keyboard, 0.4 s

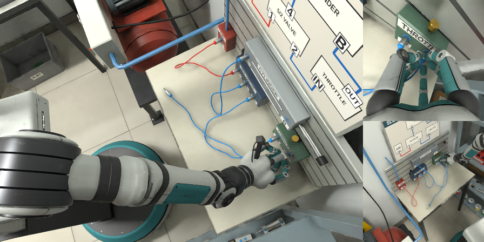R 166 787 103, 72 60 35, 25 25 -93, 20, tips 0 -18 146, 16 -5 146, 10 14 146, -11 15 146, -17 -6 146. Camera 884, -15 95 28, 99 16 0

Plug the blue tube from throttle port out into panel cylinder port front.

> a14 r12 s6 z15 thumb 0 -2 0 index 2 -1 0 middle 1 1 0 little 0 -1 1
